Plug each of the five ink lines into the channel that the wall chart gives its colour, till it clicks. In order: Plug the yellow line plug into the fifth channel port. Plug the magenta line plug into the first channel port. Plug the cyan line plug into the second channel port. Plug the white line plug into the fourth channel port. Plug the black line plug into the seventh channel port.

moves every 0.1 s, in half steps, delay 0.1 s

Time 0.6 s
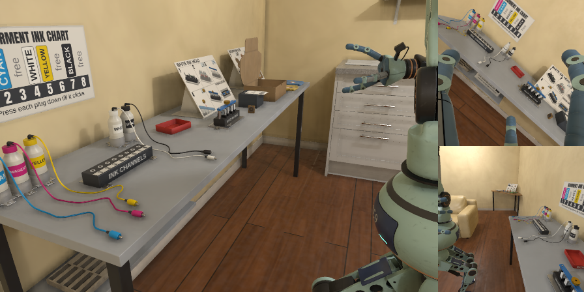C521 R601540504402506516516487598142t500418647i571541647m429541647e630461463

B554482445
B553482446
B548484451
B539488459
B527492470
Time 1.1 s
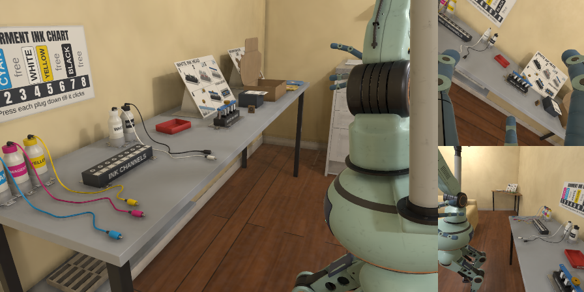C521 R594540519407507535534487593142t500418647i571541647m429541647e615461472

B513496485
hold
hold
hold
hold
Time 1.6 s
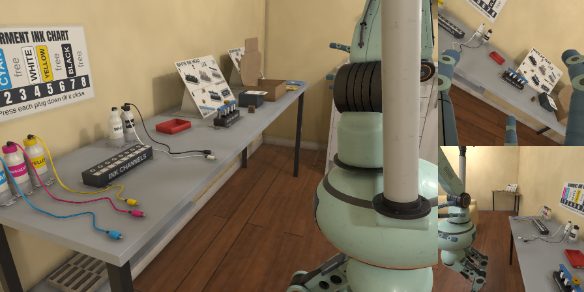C521 R595540520407506537536487592142t500418647i571541647m429541647e613461473

hold
hold
R485504491500496496500t500502500i498499500m502499500
R467508482501492490500t500512500i490494500m510494500
R442514471503488482500i490494500m510494500
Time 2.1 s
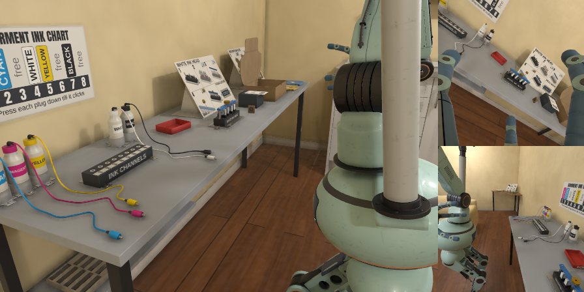C521 R591541518407510535533485593139t500422647i567539647m433539647e611460473

R423520458503482476500t500510499i491495499m509495499
R415522453502480474500t500507499i491495499m509495499
R413522453502480472500t500506500i490495500m510495500
R413522453500478472500t500506500i489494500m511494500
R411522451500478472500t500506500i489494500m511494500
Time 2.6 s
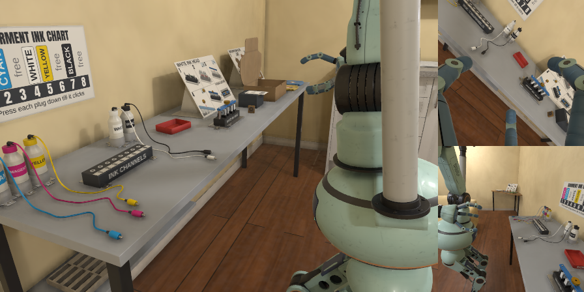C521 R567548506407532518511478597106t500436647i551530647m449530647e592452465

R413522453502480472500t500507500i490494500m510494500
R411522453502480472500t500508500i490494500m510494500
R428516464503482478500t500508500i490494500m510494500
R463508482501490488500t500509500i490494500m510494500
R492502496t500509500i490494500m510494500
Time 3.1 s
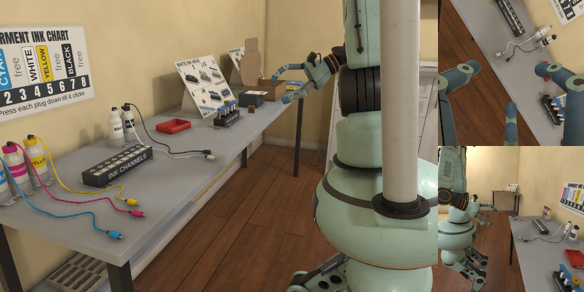C521 R548553495414551505491475596074t500448646i536521647m464521647e577447453

Rt500511500i490494500m510494500
Rt500512500i490494500m510494500
Rt500512500i490494500m510494500
Rt500512500i490494500m510494500
Rt500512500i495497500m505497500
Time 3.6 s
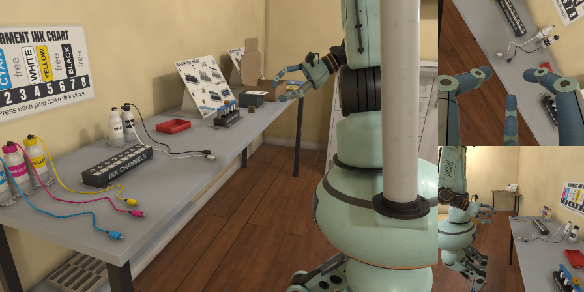C521 R548553495414551505491476597040t500466647i522513647m478513647e577447453

Rt500512500i495497500m505497500
Rt500506500i498499499m502499499
Rt500507497i487492494m513492494
Rt500504500i499500500m501500500
R490502499500498498500t500509497i490494495m510494495
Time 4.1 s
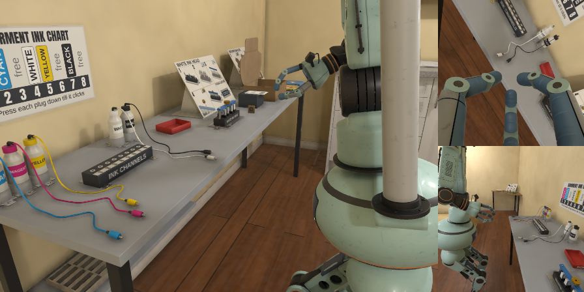C521 R548553495414551505491476597016t500479645i512507644m488507644e577447453

R474504496500494494500t500516493i484491490m516491490
R447508489499488486500t500499501i505503502m495503502
R421514479501484478500
R404516468504482474500
R399518460504480474500
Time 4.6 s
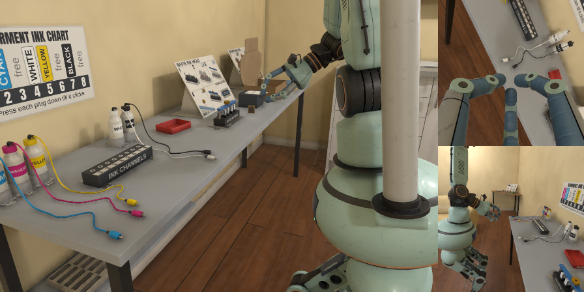C521 R531557490423564495475478594021t500481646i516509646m484509646e570446443

R401520458504480474500
R403520460502480474500
R401520458502480474500
R403522454502480474500
R403522452502480474500
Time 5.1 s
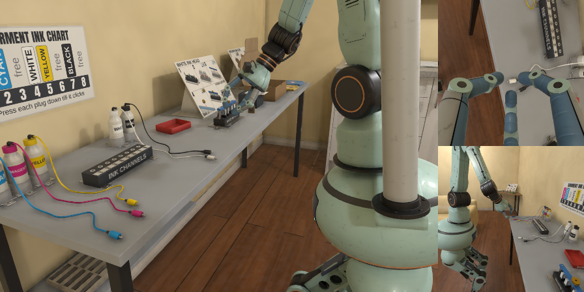C521 R505563478445582484452485586024t500480646i517510646m483510646e566446438

R405522451502480474500
R405524449502478472500
R405526447502478474500
R407526445502480474500
R409528445502480474500
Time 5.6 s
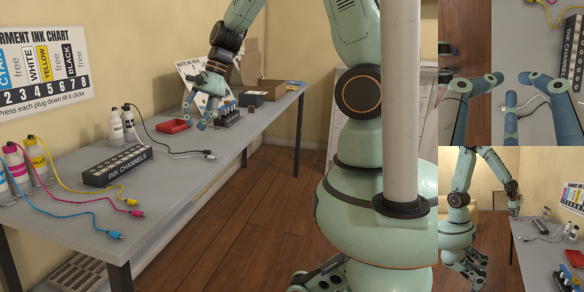C521 R480571464473594477433498575024t500480646i517510646m483510646e551451445

R409528443502478474500
R408530441502478474500
R410530441502480474500
R414532441500480474500
R414534441500480474500
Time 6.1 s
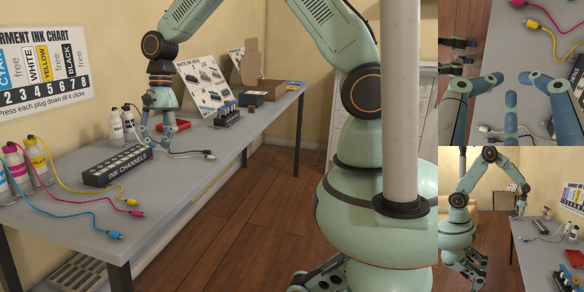C521 R456579448503597477421517560024t500480646i517510646m483510646e524467445

R414536439502480474500
R421538443503482476500
R433538448501484480500
R452534461501486484500
R471526478501490490500
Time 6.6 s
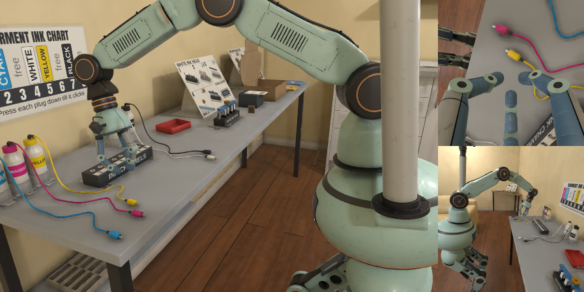C521 R438589434529594482418534546024t500480646i517510646m483510646e500496438

R485518491500496496500
hold
R500500500500500500500
hold
hold
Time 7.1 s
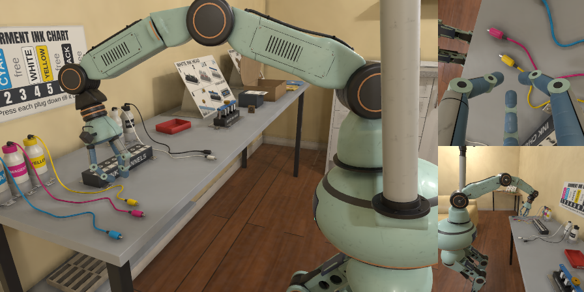C521 R436591432531593483418536545024t500480646i517510646m483510646e497501437

R504510498
R510522493
R513532489
R517538487500498500500
R517542487
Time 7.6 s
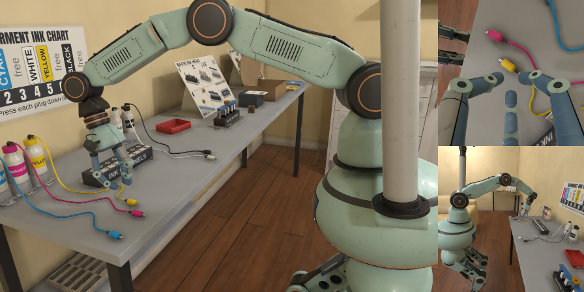C521 R439598430532593483418536544024t500480646i517510646m483510646e497501436

R515540489
R510532493
R504522496
R502516498
R502512500
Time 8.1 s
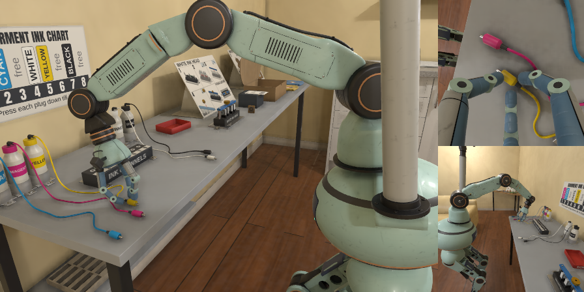C521 R441606428532593483418536544024t500480646i517510646m483510646e497503436

R504508498
R508504498
R508504496
R508504496t500504501i496498500m504498500
R506504496t500499500
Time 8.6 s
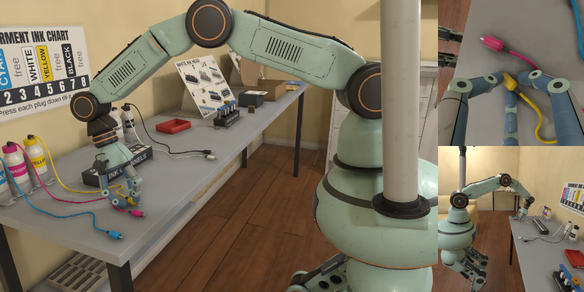C521 R443607428532593483418536544023t500481646i517510646m483510646e497501435

Rt500499500i496498500m504498500
Rt500498500i496497500m504497500
Ri496497500m504497500
Ri496498500m504498500
R502500500t500505498i494497497m506497497
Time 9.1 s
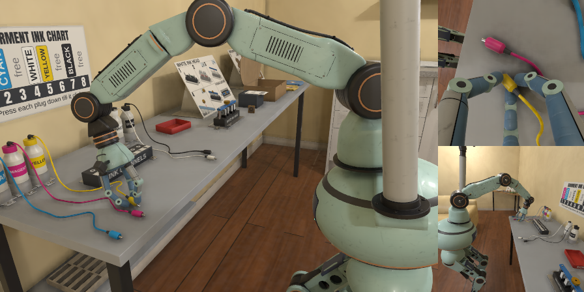C521 R443607427531593483418536544017t500479647i512507647m488507647e497501435

R502498500t500515494i483491489m517491489
R500492500t500523488i473485479m527485479
R500484500t500524487i471484477m529484477
R500478500t500520489i472486478m528484477
R500474500m528484477
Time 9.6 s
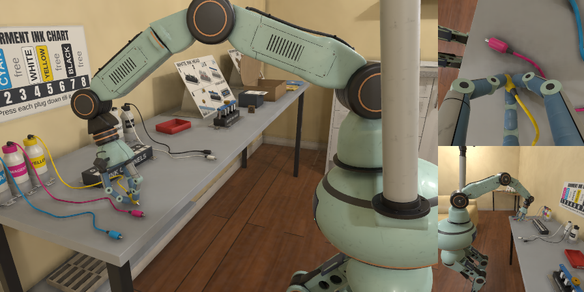C521 R443604427531593483418536544009t500485645i510504645m489506645e498499435

R500476500i472487478
R500484500
hold
hold
hold
R498486506500496504500
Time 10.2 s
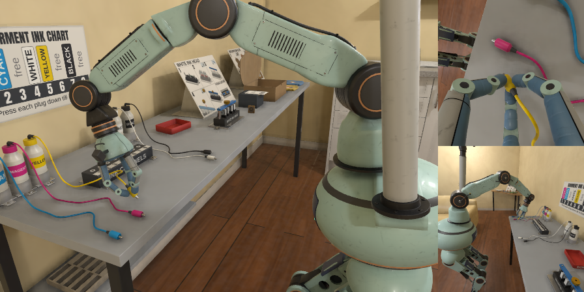C521 R443600427531593483418536544009t500485645i510504645m490506645e499497435

R497470512500492508500i471488478
R491446525499488514500
R484428539499482520500
R479422551499478522500
R473422558501476524500
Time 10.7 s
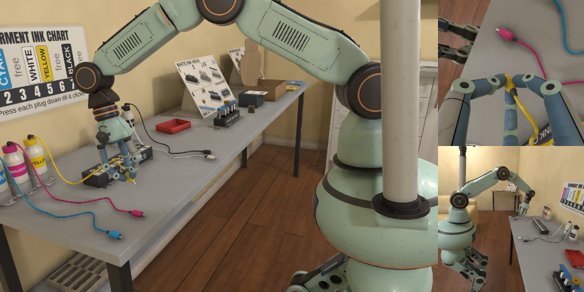C521 R440587434521597485409525534009t500485644i510505645m489506645e506486438

R470428564501478524500
R468434570499478524500
R466444576499478524500
R463448580499476524500t500518490i471489478m529484477
R463456582499476524500
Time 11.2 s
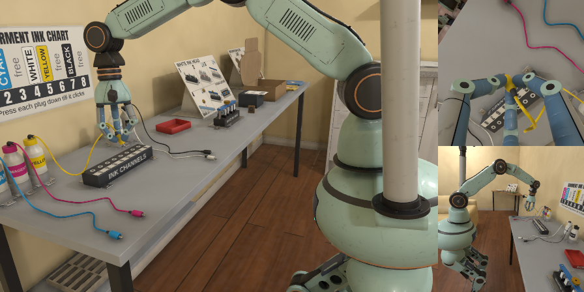C521 R431569454501599487401503513009t500485644i510505645m489506645e512480445

R463466586501478524500
R463478590502478526500
R465494590500478526500
R471524586499478524500
R478552575499478524500
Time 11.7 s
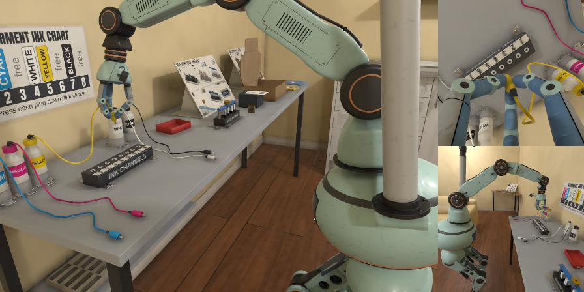C521 R420563478481597485403479491009t500485644i510505645m489506645e511485457

R491574551499478524500
R502586526501480524500
R507580510501486518500
R510568499501490512500i470489478m530485476
R508546496
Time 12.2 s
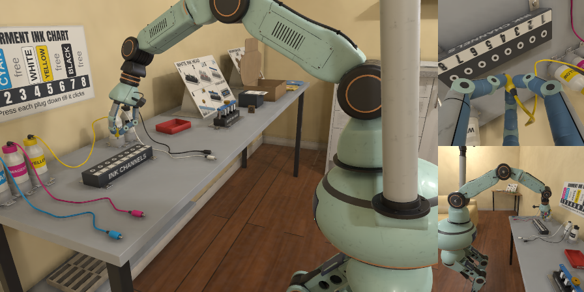C521 R419583487466592480411461475009t500485644i509505645m489506645e511490464

R506528496
R502512498500500502500
hold
hold
hold
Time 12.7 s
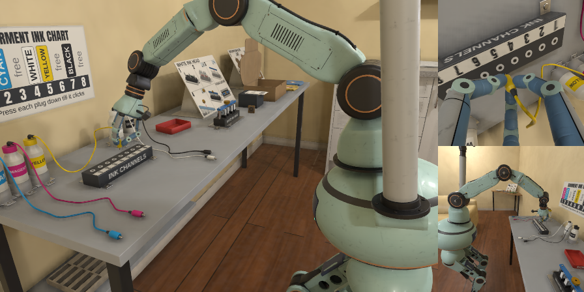C521 R420589487464591479413459473009t500485644i509506645m490506645e511491464

hold
R500500498
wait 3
R502506498502500502500
R504514498504500504500
R504518498506500504500t500517491i470489477m530484475
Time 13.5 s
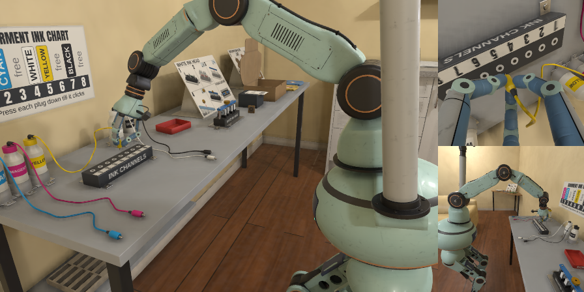C521 R420590486463591480413459473009t500485644i509506645m490506645e511490463

R504518498506500504500
R500514500
R496508500
R496508500
R496506500
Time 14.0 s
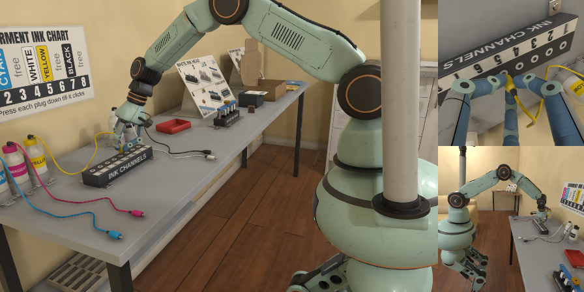C521 R420593486461591483414458471009t500485645i509506645m490506645e511491463

R498508500
R500510500t500519489i481482482m522485481
R500512500i488481488m517493489
R500514500t500517490i486479485m519492486
R500512500t500498504i509494506m495506507
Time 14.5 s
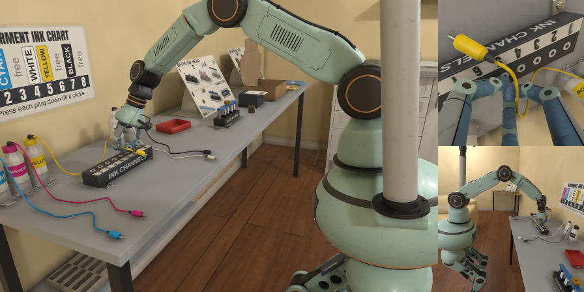C521 R420596486461591483414458471001t500489643i497510641m497498640e510492464

Ri508494505m496506506
Rt500500502i507493504m498506505
Rt500504501i499493501m501503503
Rt500505500i496495499m503501501
Rt500505500i494496499m505499500
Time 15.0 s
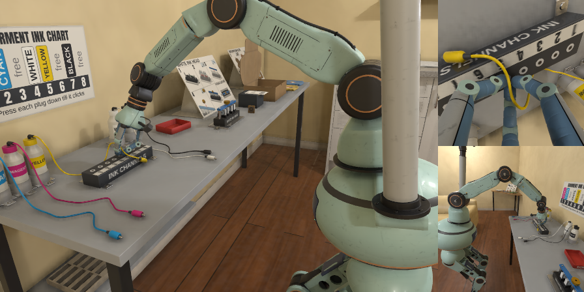C521 R420597486461591483414458471001t500490647i506504648m493502647e510493464

Rt500506500i494496498m506498499
Rm507497499
Rt500507499
Rt500506498i492495496m508496496
Rt500515492i479487486m521488486
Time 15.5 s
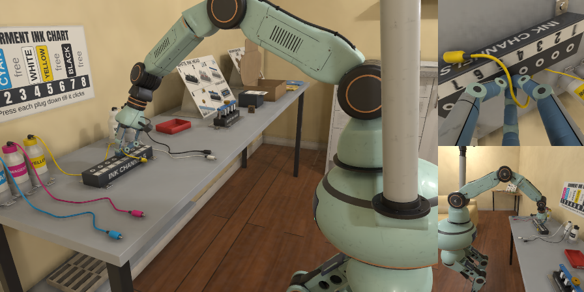C521 R420597486461591483414458471000t500493649i506504650m494503650e510493464

Rt500524484i468481474m531482474
Rt500529479i464478466m536479466
Rt500528481
Rt500527481i465479467
hold
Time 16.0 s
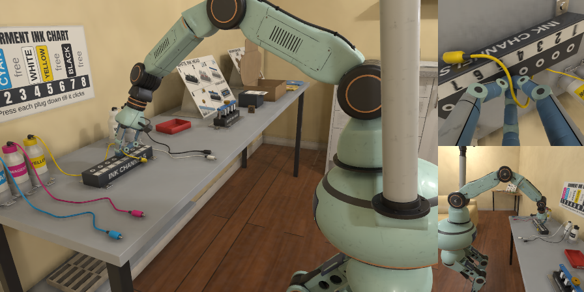C521 R420597486461591483414458471000t500495647i505504649m495503649e510493464

hold
R504494498
R508486496
R515476489
R525468483
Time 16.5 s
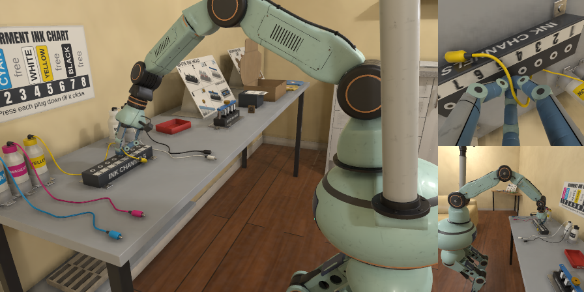C521 R421595486461591483414458472000t500495647i505504649m495503649e511489463

R533464474
R538462468
R542466464
R546472461
R548478459
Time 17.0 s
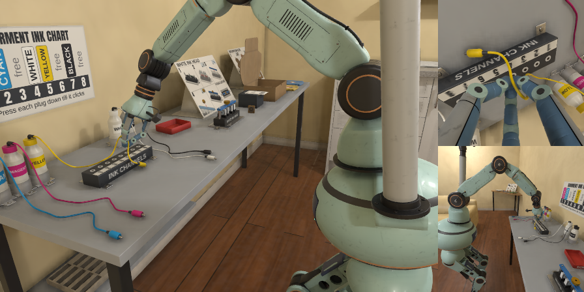C521 R431585477461591484414458472000t500495647i505504649m495503649e520475457

R546482459
R546488459
R546492457
R544494461
R540496466
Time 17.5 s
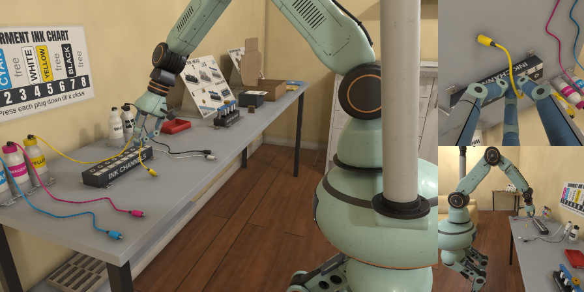C521 R444581466461591484414458472000t500495647i505504649m495503649e529465450

R534500470
R527502474
R521502479
R517502485
R513500489
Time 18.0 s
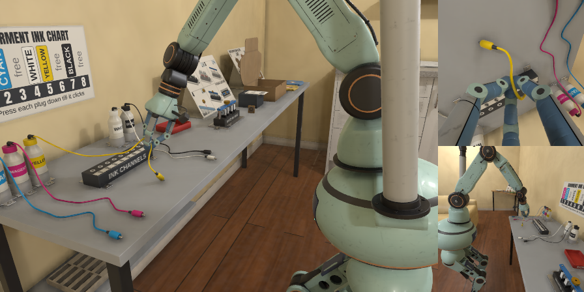C521 R451581459461591484414458472000t500495647i505504649m495503649e533461447

R508500494
hold
hold
hold
hold
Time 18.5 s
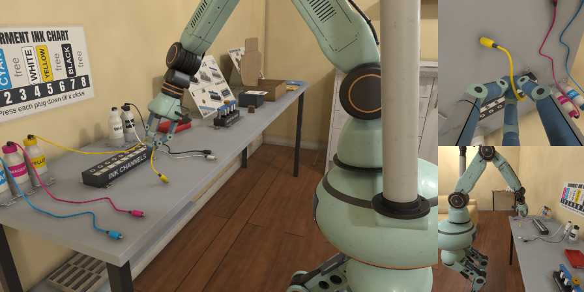C521 R453581458461591483414458471000t500495647i505504649m495503649e533461447

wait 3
R494502506
R489504515
R480508527
R472514536
R466518538
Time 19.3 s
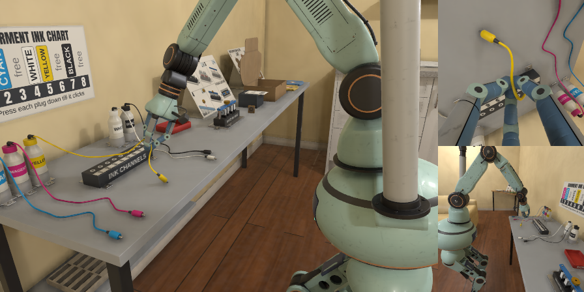C521 R449583463462591483414458471000t500495647i505504649m495503649e530464450

R464522538
R466526538
R468532536
R470536530
R471536526
